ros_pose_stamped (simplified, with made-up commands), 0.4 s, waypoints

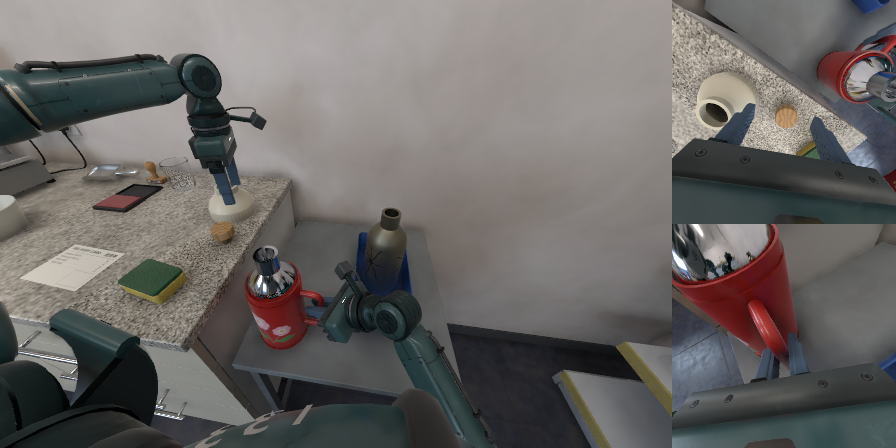R 365 159 100, 18 80 -58, 98 -22 0, 13. L 459 382 311, 0 0 -100, -86 -50 0, 78. Base. Head 18 38. Camera 111 27 556, 75 24 -62, 31 -95 0
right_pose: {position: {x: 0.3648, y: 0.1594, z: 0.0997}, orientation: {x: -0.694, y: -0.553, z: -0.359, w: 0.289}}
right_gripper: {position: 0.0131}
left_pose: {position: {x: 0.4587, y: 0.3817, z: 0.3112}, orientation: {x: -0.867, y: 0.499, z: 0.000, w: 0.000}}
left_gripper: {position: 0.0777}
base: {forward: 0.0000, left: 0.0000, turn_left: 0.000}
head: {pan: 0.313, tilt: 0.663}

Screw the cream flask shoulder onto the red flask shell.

right_pose: {position: {x: 0.3650, y: 0.1597, z: 0.0995}, orientation: {x: -0.696, y: -0.552, z: -0.357, w: 0.290}}
right_gripper: {position: 0.0003}
left_pose: {position: {x: 0.5326, y: 0.4748, z: 0.2999}, orientation: {x: -0.951, y: 0.308, z: -0.001, w: 0.005}}
base: {forward: 0.0000, left: -0.0001, turn_left: 0.000}
